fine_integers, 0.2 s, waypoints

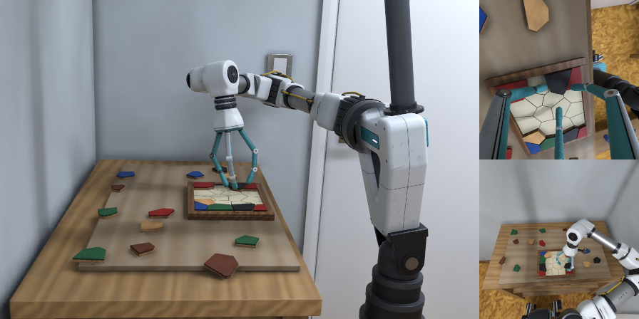R 389 -227 50, -16 14 -98, -72 66 22, 57, tips 0 -35 200, 30 17 200, -30 17 200. Base. Camera 551 1154 476, -12 -96 -25, -99 11 4
38890,-22702,5019,12228,-27790,-3035,5702,0,-3524,20001,3035,1742,19960,-2992,1717,19952,0,0,0

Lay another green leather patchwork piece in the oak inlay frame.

39065,-22693,5898,12230,-27793,-3036,5735,0,-3459,20002,3092,1742,19960,-3013,1739,19956,-18,3,-1
